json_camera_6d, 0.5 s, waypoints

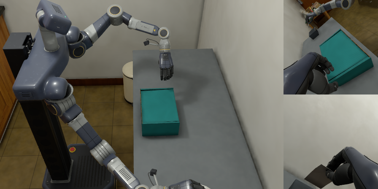R 239 386 1142, 86 35 36, 50 -63 -59, 0, tips 15 41 124, 21 52 125, 4 52 125, -13 51 121, -28 49 109. L 118 -107 1646, 1 72 69, -5 -69 72, 29, tips 15 -25 124, 21 -69 126, 4 -69 125, -12 -69 121, -27 -72 109. Base. Camera 2044, 0 -72 -69
{"right": {"position": [0.239, 0.386, 1.142], "rotation": [-0.023, -0.689, 0.724, 0.501, -0.634, -0.588], "gripper": 0.000, "thumb": [0.015, 0.041, 0.124], "index": [0.021, 0.052, 0.125], "middle": [0.004, 0.052, 0.125], "ring": [-0.013, 0.051, 0.121], "little": [-0.028, 0.049, 0.109]}, "left": {"position": [0.118, -0.107, 1.646], "rotation": [-0.998, 0.045, -0.033, -0.055, -0.688, 0.724], "gripper": 0.029, "thumb": [0.015, -0.025, 0.124], "index": [0.021, -0.069, 0.126], "middle": [0.004, -0.069, 0.125], "ring": [-0.012, -0.069, 0.121], "little": [-0.027, -0.072, 0.109]}, "base": [0.000, 0.000, 0.000]}

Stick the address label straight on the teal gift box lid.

{"right": {"position": [0.239, 0.379, 1.136], "rotation": [-0.023, -0.692, 0.721, 0.487, -0.638, -0.597], "gripper": 0.000, "thumb": [0.016, 0.050, 0.121], "index": [0.020, 0.044, 0.123], "middle": [0.004, 0.048, 0.123], "ring": [-0.013, 0.051, 0.120], "little": [-0.028, 0.049, 0.109]}, "left": {"position": [0.119, -0.108, 1.646], "rotation": [-0.998, 0.045, -0.033, -0.055, -0.688, 0.724], "gripper": 0.029, "thumb": [0.015, -0.025, 0.124], "index": [0.021, -0.069, 0.126], "middle": [0.004, -0.069, 0.125], "ring": [-0.012, -0.070, 0.121], "little": [-0.027, -0.072, 0.109]}, "base": [0.000, 0.000, 0.000]}
